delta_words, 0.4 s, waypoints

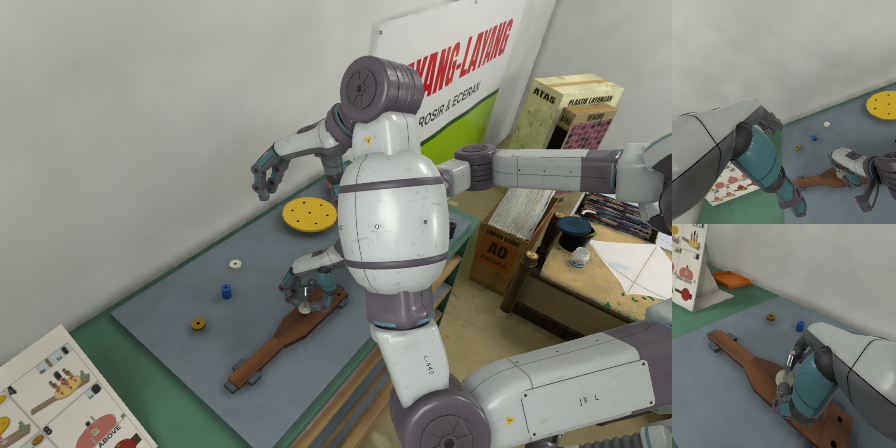R -20 800 669, -10 93 -36, -95 2 30, 12, tips 24 35 133, 26 79 136, 8 55 83. L -24 430 600, 0 100 0, 92 0 -40, 119, tips 21 14 152, 30 -130 154, 6 -130 154. Base. Camera 1677, 4 63 78, 100 -7 0

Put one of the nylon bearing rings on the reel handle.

R down 11 away 1 tipaway 0 close 4t500502499i501496498m500500500 L right 0 tipaway 0t500500500 B500500500
